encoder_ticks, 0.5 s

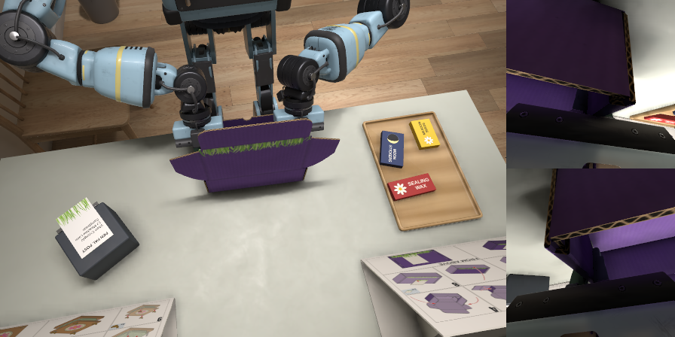R joints 72 31 -103 107 23 -73 96, 452 -116 35, 57 -1 -82, 2 100 1, 9. L joints 36 26 -58 106 8 -78 60, 453 114 25, 56 -3 -83, 2 100 -2, 10. Torso joints 510. Base. Camera 820 -48 784, -42 5 -91, 16 99 -2
2872,2403,881,3267,2304,1221,3136,9,2457,2343,1391,3250,2138,1156,2726,10,510,0,0,2048

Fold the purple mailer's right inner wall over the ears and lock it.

2878,2404,884,3276,2310,1212,3130,0,2448,2346,1386,3239,2117,1182,2734,9,509,0,0,2048
